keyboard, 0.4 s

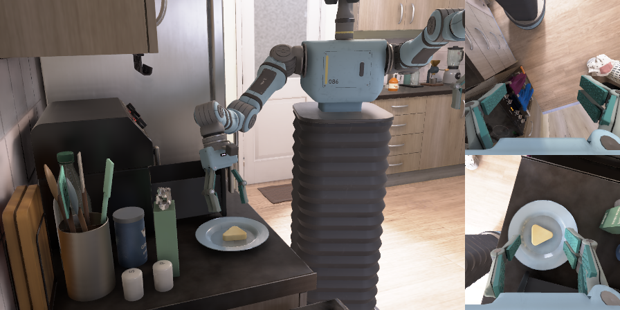R -17 399 947, 21 93 -31, -83 1 -55, 78. L 571 164 902, 0 100 0, 100 0 -5, 120. Camera 500, -1 28 96, 100 2 0

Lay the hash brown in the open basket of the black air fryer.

R> d1 f5
